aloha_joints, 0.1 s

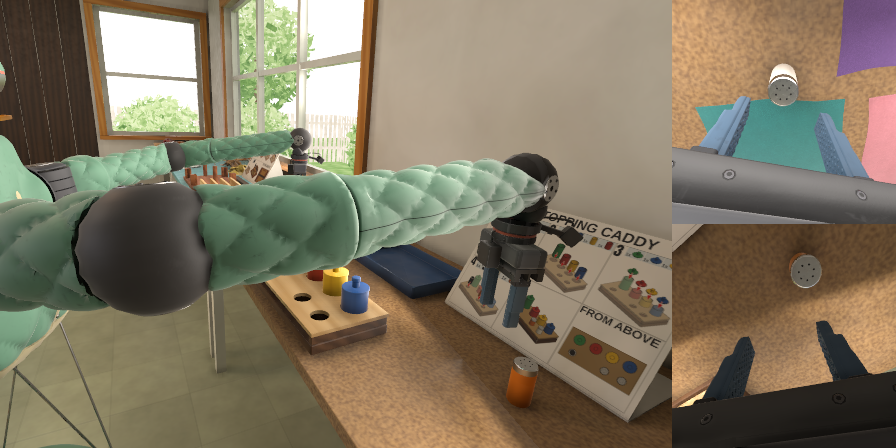R joints 104 27 -101 54 -77 93 -154, 1027 -268 935, -1 1 -100, 0 -100 -1, 62. L joints 99 76 -89 87 92 -100 11, 738 698 909, 0 0 -100, 0 -100 0, 65. Torso joints 456. Base. Camera 676 -787 1235, 14 95 -29, 99 -13 5
[1.735, 1.318, -1.548, 1.515, 1.598, -1.746, 0.198, 0.59, 1.811, 0.476, -1.767, 0.945, -1.340, 1.624, -2.689, 0.56, 0.456, 0.000, 0.000, 0.000]

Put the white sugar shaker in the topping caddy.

[1.735, 1.318, -1.548, 1.515, 1.599, -1.746, 0.198, 0.59, 1.790, 0.445, -1.769, 0.840, -1.354, 1.620, -2.761, 0.56, 0.456, 0.000, 0.000, 0.000]
